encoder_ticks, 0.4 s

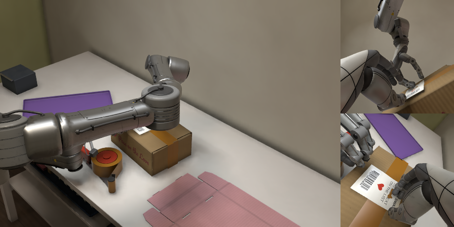R joints 81 36 -78 74 107 -63 -36, 709 -70 124, -8 -19 -98, 9 98 -20, 27, tips 15 29 134, 24 72 135, 7 72 135, -11 73 132. L joints 24 11 -61 104 -60 -70 77, 591 -40 145, 81 -2 -59, -59 2 -81, 27, tips 15 -29 134, 25 -73 135, 7 -73 135, -11 -73 131. Torso joints 725. Base. Camera -232 -1059 1046, 60 59 -55, 71 -71 1
2969,2461,1161,2886,3270,1333,1640,27,15,29,134,24,72,135,7,72,135,-11,73,132,2316,2177,1356,3227,1365,1249,2921,27,15,-29,134,25,-73,135,7,-73,135,-11,-73,131,725,0,0,2048

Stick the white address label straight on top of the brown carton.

2965,2455,1157,2875,3269,1329,1636,31,15,28,134,25,73,136,6,80,138,-11,72,131,2296,2263,1377,3357,1415,1250,2874,27,15,-29,134,25,-73,135,7,-73,135,-11,-73,131,726,0,0,2048
